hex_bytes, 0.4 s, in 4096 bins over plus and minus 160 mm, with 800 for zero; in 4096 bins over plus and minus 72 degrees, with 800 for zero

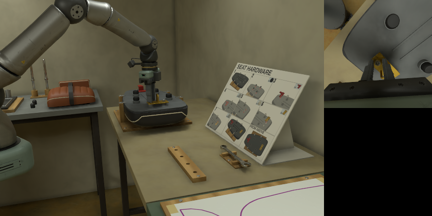R -57 285 1291, 0 100 0, 39 0 92, 21. Base. Camera 418, -1 25 97, 100 4 0

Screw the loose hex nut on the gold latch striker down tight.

8098047FE8028007CEFFF800800800
